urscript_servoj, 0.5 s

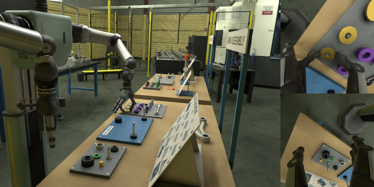R joints 115 74 -131 127 -73 -4 5, 374 -370 149, -1 0 -100, -71 71 1, 126, tips 0 -75 145, 23 74 147, 0 74 147, -23 74 147. L joints 79 70 -113 112 -60 -16 -7, 380 379 17, -1 1 -100, 72 70 0, 36, tips 0 29 144, 23 -92 138, 0 -25 146, -23 -93 137. Torso joints 856. Base. Camera 908 -986 499, -29 92 -24, 95 31 3
servoj([2.0108, 1.2937, -2.2778, 2.2180, -1.2766, -0.0682, 0.0869]) # right
rq_move(0) # right
set_thumb([0.000, -0.075, 0.145]) # right
set_index([0.023, 0.074, 0.147]) # right
set_middle([0.000, 0.074, 0.147]) # right
set_ring([-0.023, 0.074, 0.147]) # right
servoj([1.3742, 1.2206, -1.9794, 1.9615, -1.0445, -0.2837, -0.1200]) # left
rq_move(182) # left
set_thumb([0.000, 0.029, 0.144]) # left
set_index([0.023, -0.092, 0.138]) # left
set_middle([0.000, -0.025, 0.146]) # left
set_ring([-0.023, -0.093, 0.137]) # left
set_torso([0.856])
set_base([0.000, 0.000, 0.0000])

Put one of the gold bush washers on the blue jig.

servoj([1.4498, 1.2439, -1.9239, 2.0268, -1.1721, -0.2367, -0.0581]) # left
rq_move(212) # left
set_thumb([0.000, 0.019, 0.142]) # left
set_index([0.023, -0.088, 0.140]) # left
set_middle([0.000, -0.014, 0.143]) # left
set_ring([-0.023, -0.082, 0.144]) # left
set_base([0.000, 0.000, -0.0001])
